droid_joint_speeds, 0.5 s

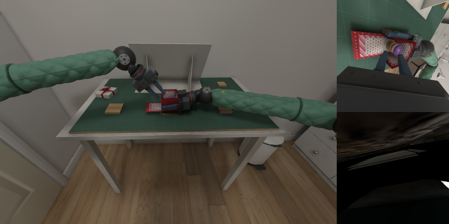R joints 78 51 -88 118 -29 24 -74, 661 13 51, -1 98 -17, -100 -2 0, 80. L joints 93 48 -85 120 108 -58 69, 661 30 100, 1 -63 -78, 1 -78 63, 30. Torso joints 444. Base. Head -1 39. Camera 147 -2 414, 77 -1 -64, -1 -100 0

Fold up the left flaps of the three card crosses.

[0.01, 0.00, 0.00, 0.00, 0.00, 0.00, 0.01, 0.35, -0.37, 0.40, 0.14, 0.03, 0.40, 0.32, -0.68, 0.73, -0.006, 0.000, 0.000, -0.003, 0.00, 0.00]
